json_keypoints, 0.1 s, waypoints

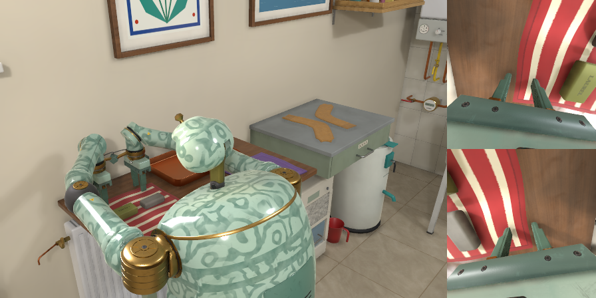R 675 -76 20, 0 0 -100, 100 0 0, 42. L 679 78 21, 0 -1 -100, -100 1 0, 42. Base. Camera -530 599 789, 67 -61 -42, -68 -73 -2
{"right": {"points": [674.8, -76.2, 139.8, 643.4, -76.3, 19.9, 705.6, -76.1, 19.7]}, "left": {"points": [678.7, 79.7, 141.1, 647.7, 78.4, 21.0, 709.9, 77.7, 21.1]}, "base": [0.0, 0.0, 0.000]}

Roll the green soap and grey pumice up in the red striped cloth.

{"right": {"points": [676.5, -78.2, 131.9, 645.2, -76.2, 12.0, 707.3, -76.1, 11.9]}, "left": {"points": [677.5, 80.1, 132.5, 646.5, 78.7, 12.5, 708.7, 78.1, 12.6]}, "base": [0.2, 0.4, 0.000]}
